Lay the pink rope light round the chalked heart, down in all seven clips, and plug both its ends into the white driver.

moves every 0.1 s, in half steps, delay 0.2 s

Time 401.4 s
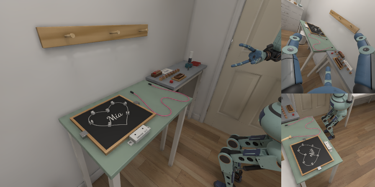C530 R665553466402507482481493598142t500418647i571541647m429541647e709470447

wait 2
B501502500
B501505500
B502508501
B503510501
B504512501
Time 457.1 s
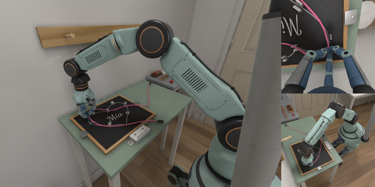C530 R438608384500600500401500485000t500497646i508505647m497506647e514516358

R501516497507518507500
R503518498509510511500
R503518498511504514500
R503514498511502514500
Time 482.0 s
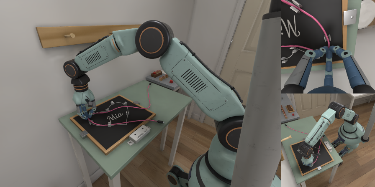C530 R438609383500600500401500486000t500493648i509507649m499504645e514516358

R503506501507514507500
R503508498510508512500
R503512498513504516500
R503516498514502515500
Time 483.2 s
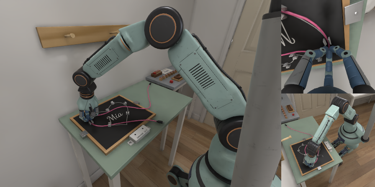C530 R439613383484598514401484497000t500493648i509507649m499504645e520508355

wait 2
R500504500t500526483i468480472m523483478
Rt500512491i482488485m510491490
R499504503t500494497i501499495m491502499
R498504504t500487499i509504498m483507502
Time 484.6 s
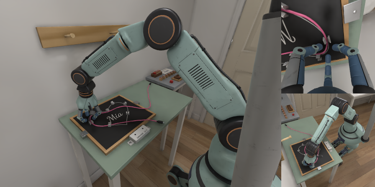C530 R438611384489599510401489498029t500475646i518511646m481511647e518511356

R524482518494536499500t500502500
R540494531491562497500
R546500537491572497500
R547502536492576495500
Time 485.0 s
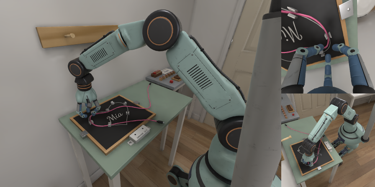C530 R442607386494600506402493517026t500478647i518511646m482510647e520509358

R547502536494576494500
R543502534494570494500
R529500522495544496500
hold
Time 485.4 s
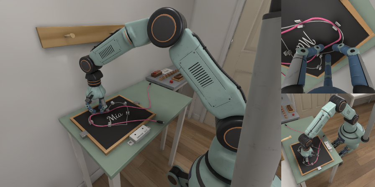C530 R453607395499600501431499572026t500479647i518511646m482510647e523508362

R500500500
hold
R498500501500504500500t500501500m501499500
R500500500501526502500m501500500
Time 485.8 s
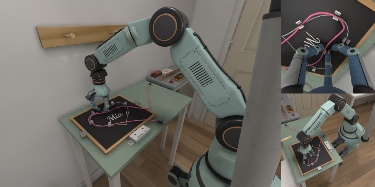C530 R454607396500600500435500576026t500479647i518511646m482510647e524508362

R502502499501550502500
R502502499501560502500
R502502499501564502500
R501502497501562502500
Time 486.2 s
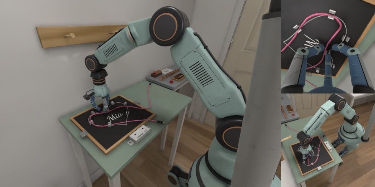C530 R454607396499600500457500590025t500480647i518511646m482510647e524507362

R499504498501562502500
R500504500501562502500
R502508499501558502500
R502520499499538503500
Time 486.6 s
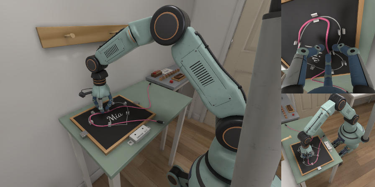C530 R454608396498600501508499600025t500480647i518511646m483510647e525507362

R502532499501518502500
R500534500
R500526500500500500500
R500516500
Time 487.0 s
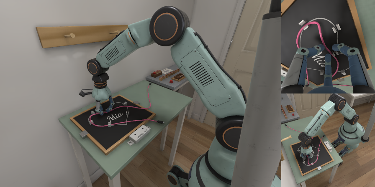C530 R455613396497600502527499596025t500480647i518511646m483510647e523508362

hold
Rm499500500
hold
Rt500504500i496498500m503498500
hold
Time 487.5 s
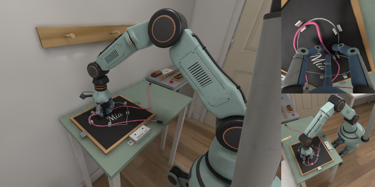C530 R455614396497600502526499596025t500480646i518511646m483510646e523509363

R501512502t500504500
Rt500505500i496498500m503498500
Ri496498500m503498500
Rt500505500i496498500m503498500
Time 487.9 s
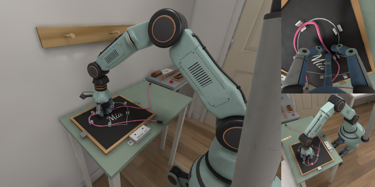C530 R455614396497600501526500596018t500483646i515508646m485509646e523509363

R501514502t500505500i496498500m504498500
Rt500505500i496498500m504498500
Rt500505500i496497500m504498500
Rt500505500i496497500m504497500
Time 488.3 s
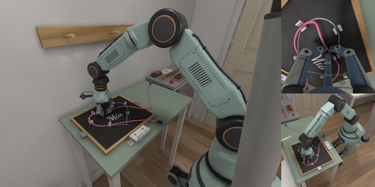C530 R455614395496600501526500596010t500487647i510506647m487508646e523509363

Rt500506500i495497500m504497500
R499516503t500507499i494496499m505497499
Rt500503499i493496499m506496499
Ri497498498
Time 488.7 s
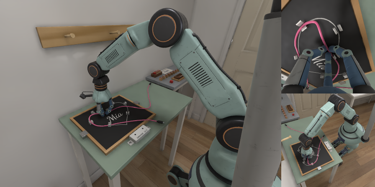C530 R455614395496600501526500596007t500489648i508505648m488507648e523509362

Rt500505498i496497498m504498498
Rt500515493i484491490m515492491
Rt500524487i473485480m526486482
Rt500529481i467481470m533482473
hold
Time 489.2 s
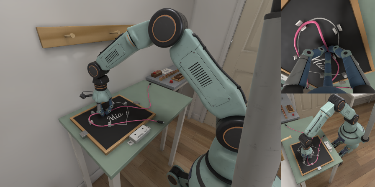C530 R454614396496600502526499596003t500491647i507505648m490505647e523509362

Ri468480471
hold
hold
R503502501
R503488501m529484476
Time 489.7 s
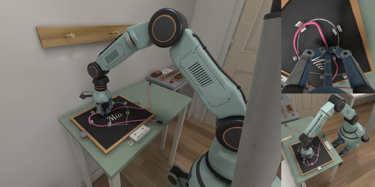C530 R454614396496600502526499596001t500492647i506505647m491504646e523509362

R499476503
R495470503500498500500
R479480511499484498500
R459492522498470497500
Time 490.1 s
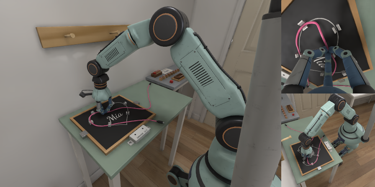C530 R454610396497600502524499597000t500492647i506505647m493504645e524507362

R451502524497464495500
R455504522499466496500
R473502513501480497500
R491500504500494500500
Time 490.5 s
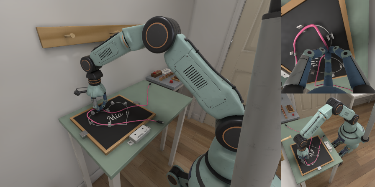C530 R446609400500600500502500600000t500492647i506505647m494504645e517516365

hold
hold
hold
hold
